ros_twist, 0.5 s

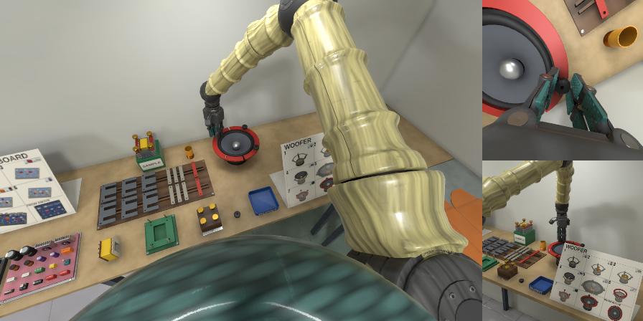R 853 -148 132, 1 0 -100, 76 65 0, 25. Base. Head -19 52. Camera 121 -25 845, 58 -20 -79, -33 -94 0

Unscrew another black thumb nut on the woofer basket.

twist: {linear: {x: 0.001, y: 0.000, z: 0.000}, angular: {x: -0.01, y: 0.00, z: 2.09}}
gripper: {position: 0.017}
cmd_vel: {linear: {x: 0.000, y: 0.000}, angular: {z: 0.000}}
head: {pan: 0.00, tilt: 0.00}
